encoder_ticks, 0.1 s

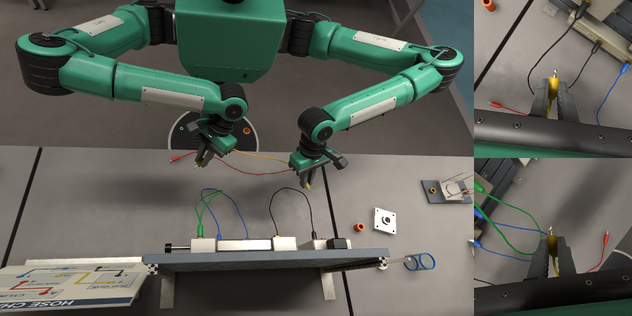R joints 115 21 -101 116 -88 98 -44, 503 -73 250, 32 -31 -89, -70 -71 0, 13. L joints 119 48 -113 122 -99 81 -83, 553 239 222, 38 16 -91, 40 -92 0, 13. Torso joints 588. Base. Camera 828 -72 939, -44 13 -89, 3 99 13
3357,2283,895,3366,1042,3158,1546,13,3400,2598,761,3439,918,2972,1100,13,588,0,0,2048

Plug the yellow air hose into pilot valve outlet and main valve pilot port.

3346,2212,917,3313,1024,3140,1473,0,3408,2625,768,3421,929,2959,1007,0,587,0,0,2048
